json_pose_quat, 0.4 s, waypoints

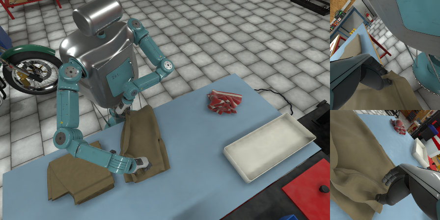R 542 -351 44, -8 -16 -98, 46 87 -18, 39, tips 15 20 124, 21 74 125, 4 74 125. L 250 -124 29, 8 19 -98, 38 90 21, 0, tips 15 -34 125, 22 -48 125, 5 -48 124. Base. Camera 830 -514 956, -35 48 -81, 83 56 -2
{"right": {"position": [0.542, -0.351, 0.044], "rotation": [0.020, -0.241, -0.966, 0.086], "gripper": 0.039, "thumb": [0.015, 0.020, 0.124], "index": [0.021, 0.074, 0.125], "middle": [0.004, 0.074, 0.125]}, "left": {"position": [0.250, -0.124, 0.029], "rotation": [0.020, 0.196, 0.975, 0.102], "gripper": 0.000, "thumb": [0.015, -0.034, 0.125], "index": [0.022, -0.048, 0.125], "middle": [0.005, -0.048, 0.124]}, "base": [0.000, 0.000, 0.000]}

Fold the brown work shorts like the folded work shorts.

{"right": {"position": [0.541, -0.351, 0.029], "rotation": [0.018, -0.241, -0.966, 0.087], "middle": [0.004, 0.073, 0.125]}, "left": {"position": [0.249, -0.124, 0.029], "thumb": [0.019, -0.065, 0.111], "index": [0.018, -0.029, 0.115], "middle": [0.005, -0.042, 0.120]}}
